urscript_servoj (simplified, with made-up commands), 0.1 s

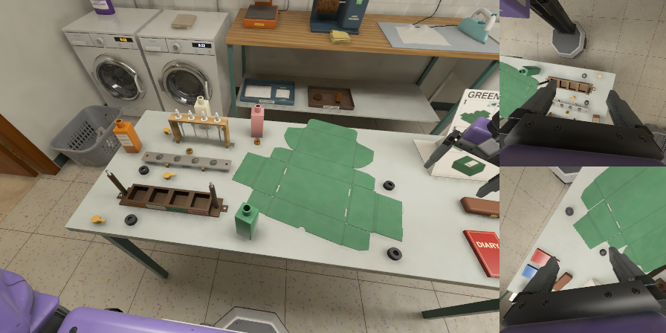R joints 123 75 72 102 55 127 -159, 465 -400 267, 0 0 -100, 64 77 0, 94. L joints 159 -4 -60 84 66 -131 -15, 336 487 439, -18 -21 -96, 4 97 -22, 94. Torso joints 800. Base. Camera 125 10 649, 62 8 -78, 13 -99 0
right: servoj([2.1452, 1.3107, 1.2516, 1.7780, 0.9684, 2.2218, -2.7712])
right: rq_move(0)
left: servoj([2.7667, -0.0778, -1.0545, 1.4717, 1.1548, -2.2929, -0.2559])
left: rq_move(0)
set_torso([0.800])
set_base([0.000, 0.000, 0.0000])

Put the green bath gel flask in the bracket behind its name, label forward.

left: servoj([2.7988, 0.0215, -0.8255, 1.5760, 0.9571, -2.2235, -0.3124])
